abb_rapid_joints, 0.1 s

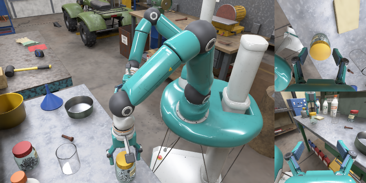R joints -19 50 120 98 56 14, 385 173 90, -8 98 -21, 100 8 0, 96. L joints 48 6 107 -17 53 -106, 293 529 92, 0 0 -100, 91 41 0, 76. Torso joints 540. Camera 159 933 657, 18 -81 -56, -98 -22 0
T_ROB_R: MoveAbsJ [-19.4,49.9,120.1,97.9,56.1,13.6], vmax, fine, tool0;
T_ROB_R: g_MoveTo 95.9;
T_ROB_L: MoveAbsJ [48.3,6.3,106.6,-16.7,52.8,-105.6], vmax, fine, tool0;
T_ROB_L: g_MoveTo 76.3;
Set_torso [540.0];

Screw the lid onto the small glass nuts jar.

T_ROB_R: MoveAbsJ [-19.4,49.9,120.2,97.9,56.1,13.5], vmax, fine, tool0;
T_ROB_L: MoveAbsJ [47.8,5.1,105.6,-16.4,55.0,-105.9], vmax, fine, tool0;
